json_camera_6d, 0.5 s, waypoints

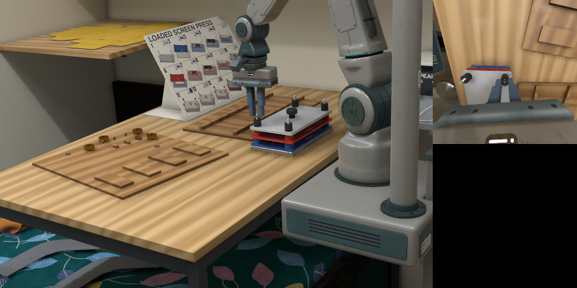R 108 -87 1795, 7 94 33, -87 -10 49, 15. Base. Camera 1461, -7 -94 -33
{"arm": {"position": [0.108, -0.087, 1.795], "rotation": [-0.492, 0.319, -0.810, -0.868, -0.099, 0.487], "gripper": 0.015}, "base": [0.000, 0.000, 0.000]}

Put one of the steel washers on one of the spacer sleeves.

{"arm": {"position": [0.108, -0.078, 1.798], "rotation": [-0.492, 0.319, -0.810, -0.868, -0.099, 0.487], "gripper": 0.030}, "base": [0.000, 0.000, 0.000]}
